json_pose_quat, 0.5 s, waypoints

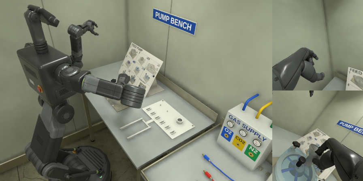R 399 -174 152, 53 34 -77, 65 43 63, 1, tips 17 29 124, 24 45 124, 7 45 124, -10 43 56, -22 42 51. L 469 159 428, 77 0 -64, -49 -64 -59, 34, tips 15 -13 124, 15 -81 126, 6 -43 74, -10 -41 66, -21 -39 60. Base. Camera -375 -1004 910, 60 55 -59, 68 -74 0
{"right": {"position": [0.399, -0.174, 0.152], "rotation": [0.162, 0.447, 0.829, 0.295], "gripper": 0.001, "thumb": [0.017, 0.029, 0.124], "index": [0.024, 0.045, 0.124], "middle": [0.007, 0.045, 0.124], "ring": [-0.010, 0.043, 0.056], "little": [-0.022, 0.042, 0.051]}, "left": {"position": [0.469, 0.159, 0.428], "rotation": [0.178, -0.821, 0.384, -0.383], "gripper": 0.034, "thumb": [0.015, -0.013, 0.124], "index": [0.015, -0.081, 0.126], "middle": [0.006, -0.043, 0.074], "ring": [-0.010, -0.041, 0.066], "little": [-0.021, -0.039, 0.060]}, "base": [0.000, 0.000, 0.000]}

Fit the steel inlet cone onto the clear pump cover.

{"right": {"position": [0.398, -0.174, 0.151], "gripper": 0.018, "thumb": [0.016, 0.020, 0.123], "index": [0.025, 0.060, 0.124], "middle": [0.006, 0.061, 0.124], "ring": [-0.010, 0.041, 0.060], "little": [-0.022, 0.042, 0.053]}, "left": {"position": [0.468, 0.159, 0.429], "gripper": 0.033, "little": [-0.021, -0.039, 0.059]}}
